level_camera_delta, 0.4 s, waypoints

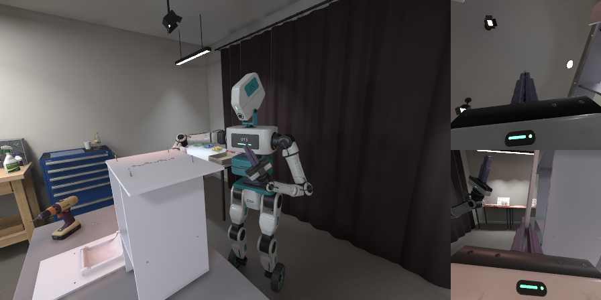R -243 436 1003, 60 1 -80, -79 11 -60, 9. L 96 189 891, -45 -87 -21, -83 49 -25, 2. Base. Camera 703, -1 22 98, 100 3 0

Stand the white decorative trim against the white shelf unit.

R507510497504498493491 L500500501500500500498 B500500500
